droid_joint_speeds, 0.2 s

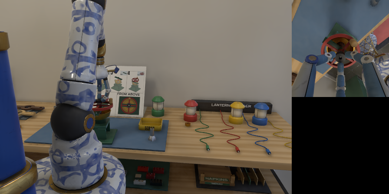R joints -4 18 30 103 -9 61 -175, 423 227 193, -1 1 -100, -85 -53 0, 29, tips 0 -23 146, 19 11 146, -19 12 146. Torso joints 435. Base. Camera -398 -445 503, 85 45 -28, 47 -88 0

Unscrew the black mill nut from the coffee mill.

[-0.16, -0.06, -0.19, 0.00, 0.07, 0.00, 1.08, 0.77, 0.000, -0.015, -0.001, 0.008, 0.002, -0.001, -0.005, 0.006, 0.003, 0.000, 0.000, 0.000, 0.00]
